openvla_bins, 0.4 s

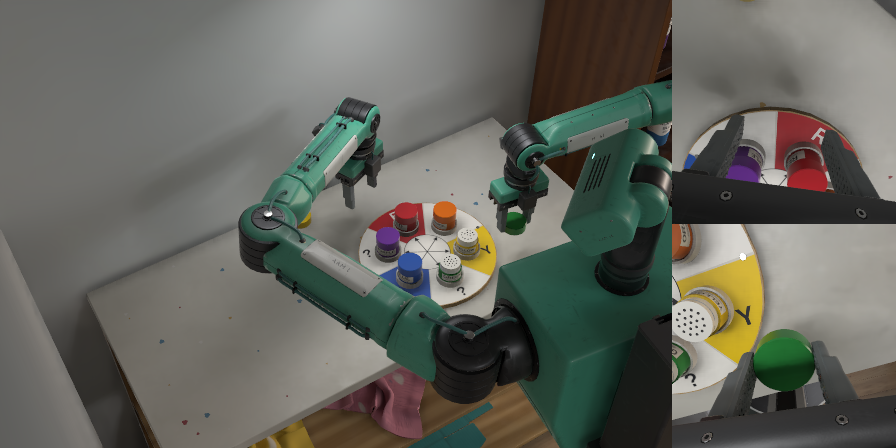R 372 -6 1852, 4 68 73, 92 -30 23, 49. L 54 -69 1921, 6 69 73, 60 -60 52, 70. Base. Camera 1465, -4 -68 -73

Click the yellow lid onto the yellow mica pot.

63 154 106 128 128 128 88 59 129 145 128 128 128 162 128 128 128
